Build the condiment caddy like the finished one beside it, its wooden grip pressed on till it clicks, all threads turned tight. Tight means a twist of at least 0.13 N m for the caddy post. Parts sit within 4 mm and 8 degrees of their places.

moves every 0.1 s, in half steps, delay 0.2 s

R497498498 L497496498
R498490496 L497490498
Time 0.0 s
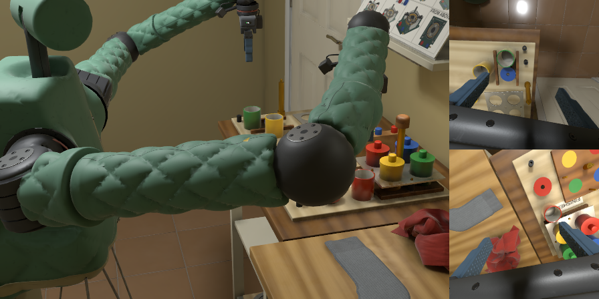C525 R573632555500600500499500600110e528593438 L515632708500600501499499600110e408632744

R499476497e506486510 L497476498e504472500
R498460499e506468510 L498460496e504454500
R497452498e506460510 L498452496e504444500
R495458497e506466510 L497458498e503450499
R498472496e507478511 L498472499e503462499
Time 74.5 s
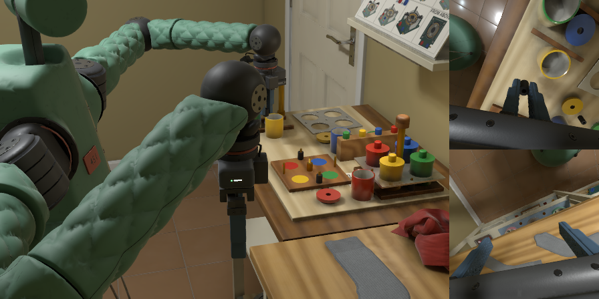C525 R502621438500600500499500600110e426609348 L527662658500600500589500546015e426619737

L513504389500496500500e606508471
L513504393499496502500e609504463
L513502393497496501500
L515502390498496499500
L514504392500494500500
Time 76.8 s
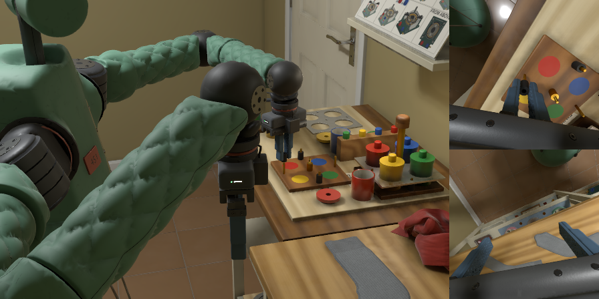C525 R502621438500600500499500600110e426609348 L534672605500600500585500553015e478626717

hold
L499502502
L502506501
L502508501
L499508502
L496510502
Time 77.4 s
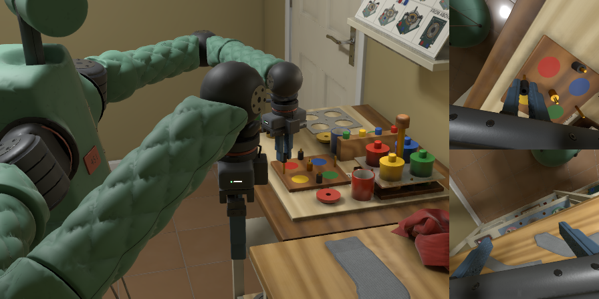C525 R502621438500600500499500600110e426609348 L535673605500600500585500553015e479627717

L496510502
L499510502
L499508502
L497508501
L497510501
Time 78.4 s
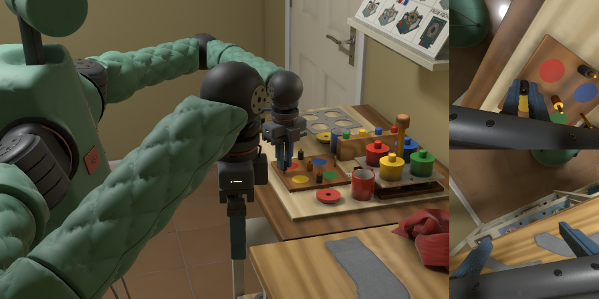C525 R502621438500600500499500600110e426609348 L535679605500600500585500553015e478629717

L496510502500500500514
L497506501
L499502502
hold
hold
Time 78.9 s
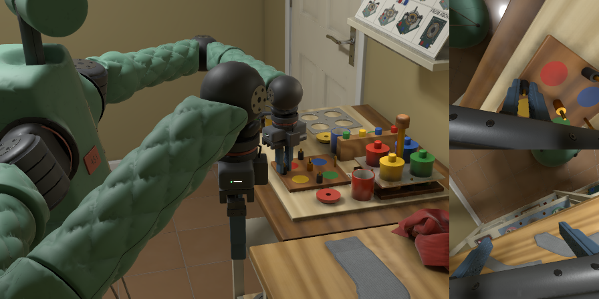C525 R502621438500600500499500600110e426609348 L535681605500600500585500553025e478630717

hold
L496462502
L497432512e497472505
Re509498501 L505436550e470468522
L517462587498500499508e441476537
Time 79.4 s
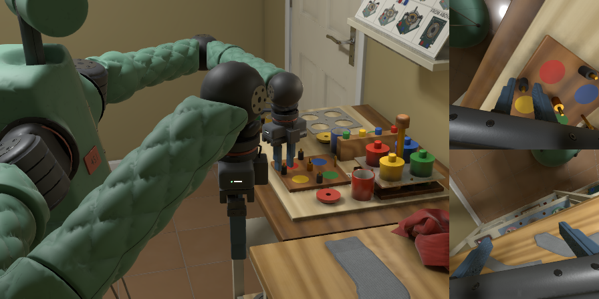C525 R502621438500600500499500600110e425609348 L535675606500600500585500553029e477627718

L530484605
L544490606500500500500
L558498598
L568500590
L573504588501498498500
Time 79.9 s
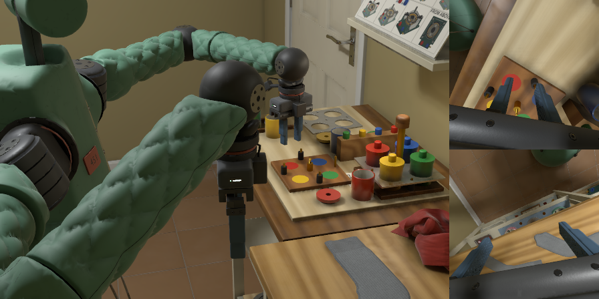C525 R502621438500600500499500600110e426610348 L544670630500600500585500553037e463624726

L571508587501496498500
L570512589501492498500e503498499
L572516585501488498500
L581512574501484498500
L591508559500480500500
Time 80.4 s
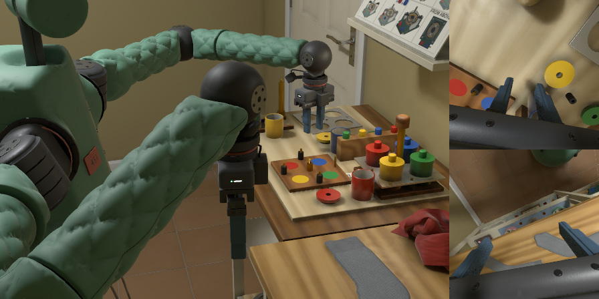C525 R502621438500600500499500600110e426610348 L564673654500600500582500558037e461624727

L595502541500474500500
L591500527501470498500
L567496512501464498500
L542494504501462498500e539498477
L522494499503460499500
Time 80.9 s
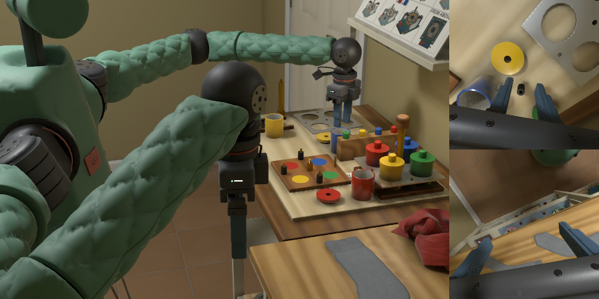C525 R503621438500600500499500600110e426610348 L586674665499600499565501576037e473626721

L510496495503460499500
L501500494501460498500
L498498492500460500500
L495498492500460500500
L496496491500460500500
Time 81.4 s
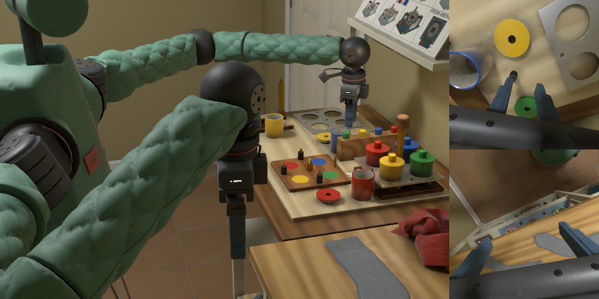C525 R502621438500600500499500600110e425610348 L589674664500600500533500594037e476626719

L495494490500460500500
L494494487500464500500e511500493
L496496484500472500500e511498493
L500496481500480500500
L498498487
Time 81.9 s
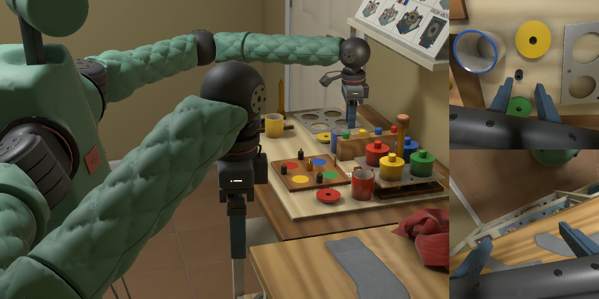C525 R502621438500600500499500600110e425609348 L589673660500600500500500600037e476625719

L499498495
hold
hold
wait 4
L496524500
L496548500
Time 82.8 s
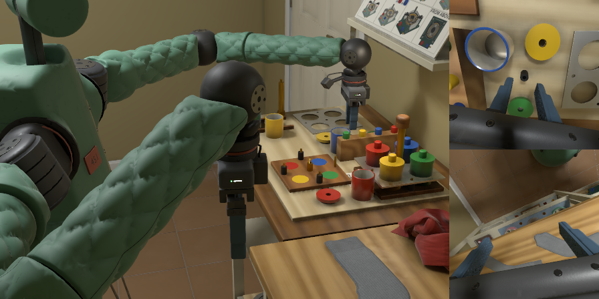C525 R502621438500600500499500600110e425610348 L589674659500600500496500600037e477625718

L496552500
L497538501
L497520501
hold
hold
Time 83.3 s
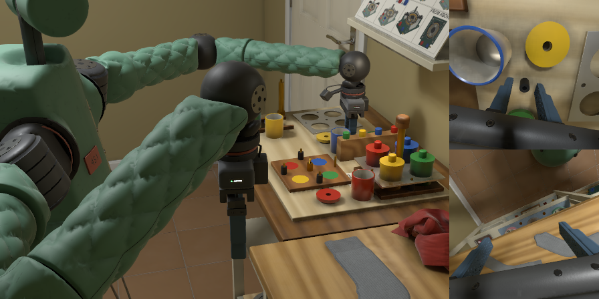C525 R502621438500600500499500600110e425610348 L588684658500600500496500600037e477629718

L497496501500500500472
hold
L500498500
hold
hold
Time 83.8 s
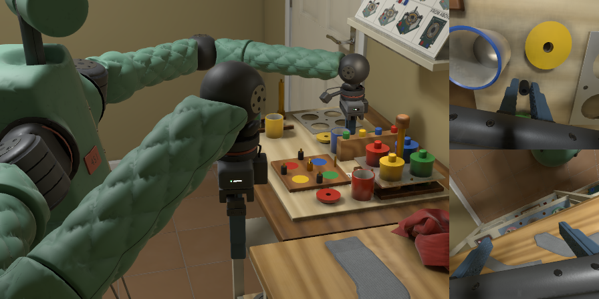C525 R502621438500600500499500600110e425610348 L588684659500600500496500600015e477629718

hold
L492472514
L479446523
L450438521e462476524
L420448508e449480530
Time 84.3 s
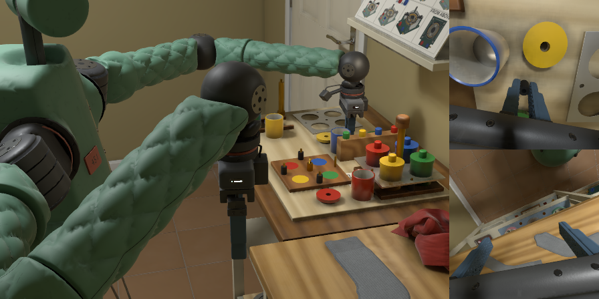C525 R503621438500600500499500600110e426610348 L587679661500600500496500600015e474628720

L406452493e447484529
L409452473e456490523
L436456443e492488505
L469464416
L498472398
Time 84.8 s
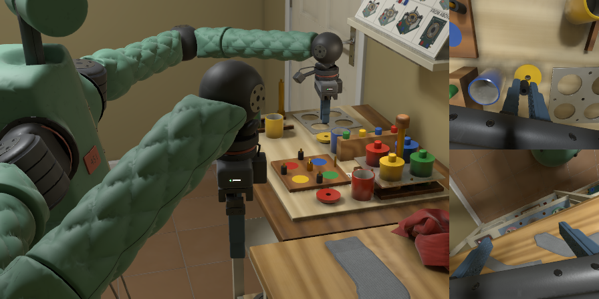C525 R502621438500600500499500600110e425610348 L567667656501600500496500600015e462623726

L511480392
L506494392
L500500395e571504456
L498512398e565506458
L502524403
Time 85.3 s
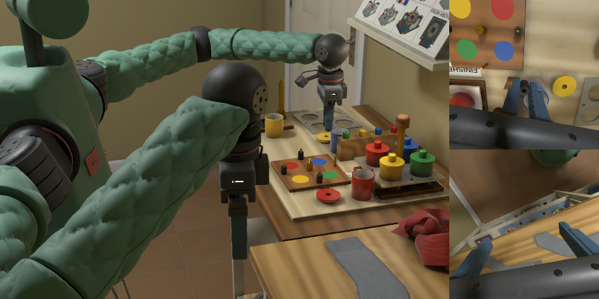C525 R503621438500600500499500600110e426610348 L567664629500600501496499600015e479623717

L509538431
L513538459
L508524484
L501506498
hold
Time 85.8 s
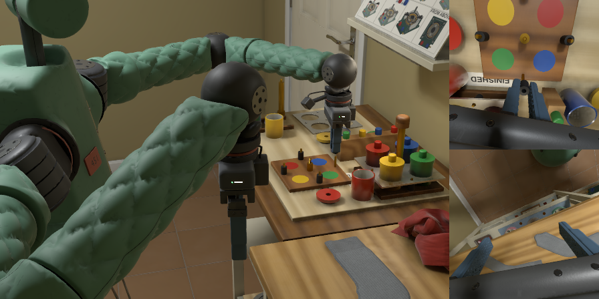C525 R503621438500600500499500600110e426610348 L570672612499600500496500600015e489627709

hold
hold
hold
hold
hold
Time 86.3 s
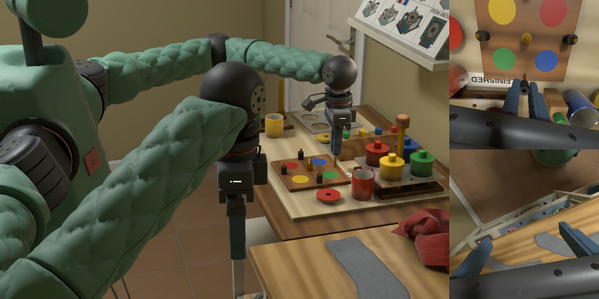C525 R502621438500600500499500600110e426610348 L570672612500600500496500600015e490627709

hold
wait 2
L499502502
L499508502
L498510503
L498508503
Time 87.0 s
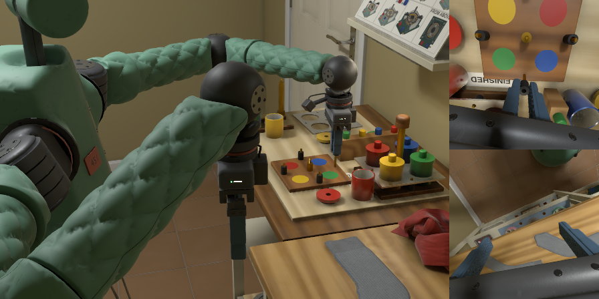C525 R502621438500600500499500600110e426610348 L570673612500600500496500600015e489627709

L499508502
L499510502
L499510502
L499508502
L499508502
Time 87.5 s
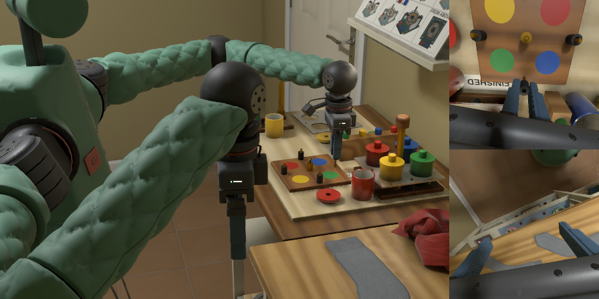C525 R502621438500600500499500600110e426610348 L570676613500600500496500600015e489629709

L497510501
L496510502
L496508502
L499508502
L499510502
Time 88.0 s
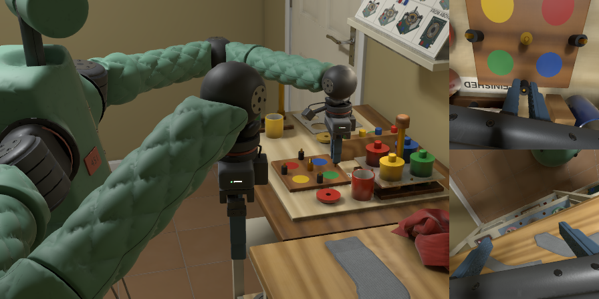C525 R502621438500600500499500600110e426610348 L570679613500600500496500600015e489630710

L499510502
L497508501500500500513
L497504501
hold
L498498503
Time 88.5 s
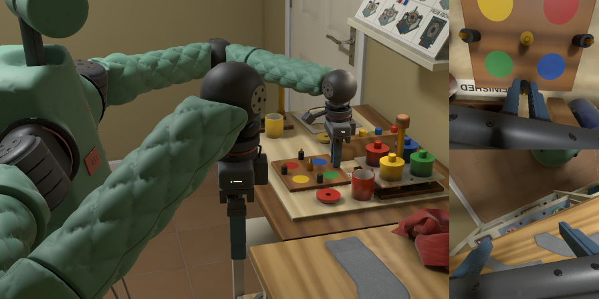C525 R502621438500600500499500600110e426610348 L570681612500600500496500600025e489631709

hold
hold
hold
L497462501e507484497
L495428509e501472503
L482424538e480468518
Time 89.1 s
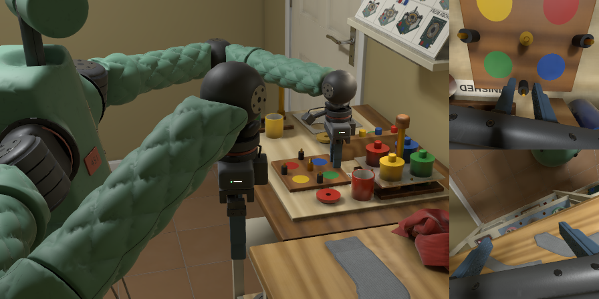C525 R502621438500600500499500600110e426610348 L570681613499600500496500600028e489630710

L470444573500500500540
L469458598498502499540
L476468609498506499540
L483492606500516500537
L487510604500526500500
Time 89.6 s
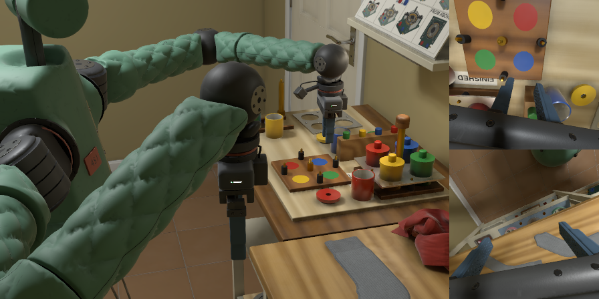C525 R502621438500600500499500600110e426610348 L565665628500600500497500600056e474624720

L490518606500528500500e436496534
L490518613500526500500
L497510615500518500500
L504506617502512501500
L521500613501510498500
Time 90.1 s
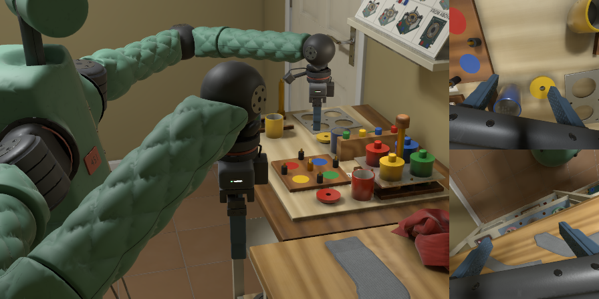C525 R502621438500600500499500600110e426610348 L562668657500600499519501598082e456623729

L536500608501512498500
L546500602501512498500e512498496
L552504599503514499500e524498491
L550506588501520498500e524502491
L542510577501526498500e528508489
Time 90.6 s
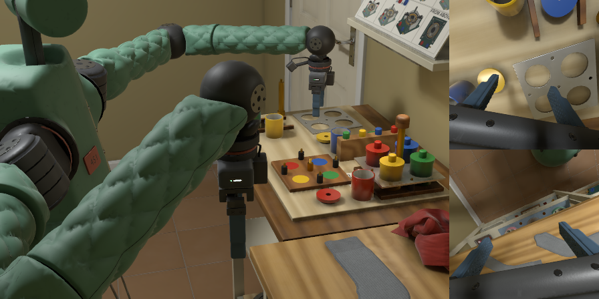C525 R502621438500600500499500600110e426609348 L570670686500600499529501596082e452622730

L525512552501526498500e521506492
L508514526501520498500
L498510508501512498500
hold
hold
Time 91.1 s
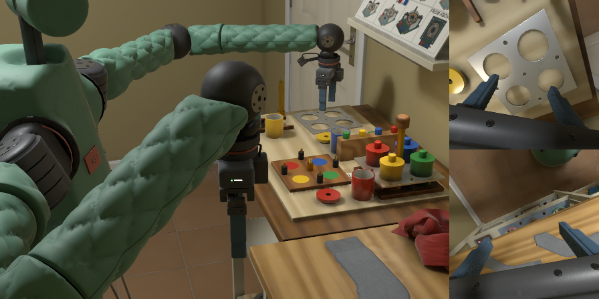C525 R502621438500600500499500600110e426610348 L578674701500600499547500588082e454623730

hold
hold
hold
L499496497
hold
L499496497
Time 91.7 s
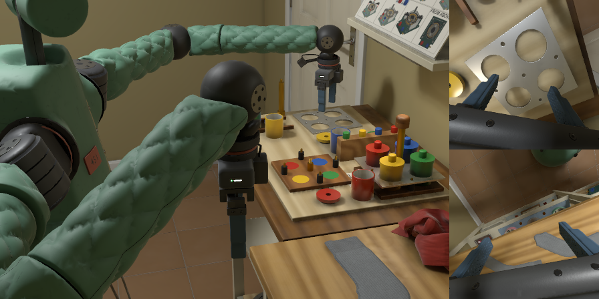C525 R502621438500600500499500600110e426610348 L578674701500600500548500587082e454623730

hold
hold
hold
L497526498
L497552498
L497558501
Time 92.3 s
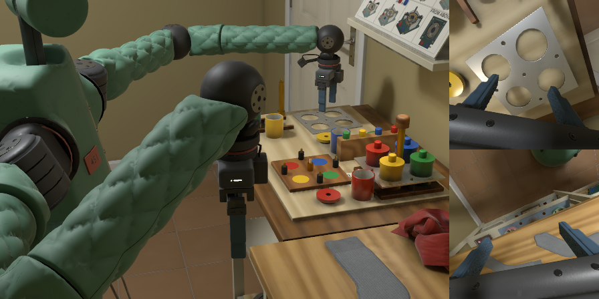C525 R502621438500600500499500600110e426610348 L578676700500600500548500587082e454624730

L499544502
L498522499
hold
hold
L498496499500500500463
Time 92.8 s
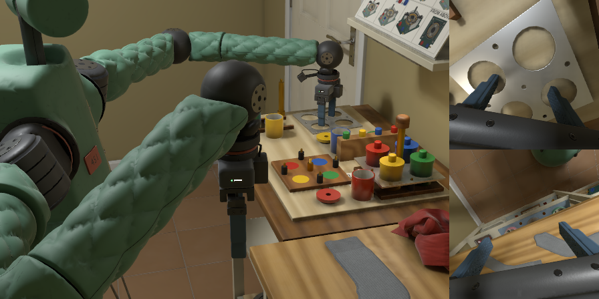C525 R502621438500600500499500600110e426610348 L578686701500600500548500587082e454627730

hold
L498498499
hold
hold
hold
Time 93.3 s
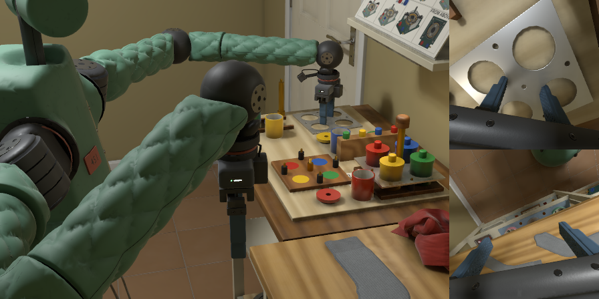C525 R502621438500600500499500600110e426610348 L578686701500600500549500587053e454627730

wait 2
L493464491500502500500
L487430478500504500500
L479414453500504500500e511478497
L472420430
L465430411500502500500
L456446406
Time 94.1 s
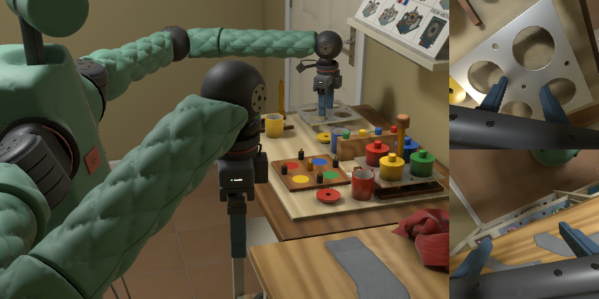C525 R502621438500600500499500600110e426610348 L575673694500600500550500586053e453623730

L448460404
L441472404
L439480403e505494499
L442482402
L449484399
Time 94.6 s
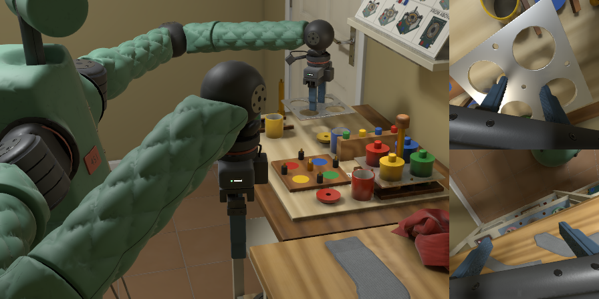C525 R502621438500600500499500600110e426610348 L562663669501600500551500586053e452621731

L453488392
L463494391
L473498390e564502471
L489508386e578504463
L504518393500502500500e589510453
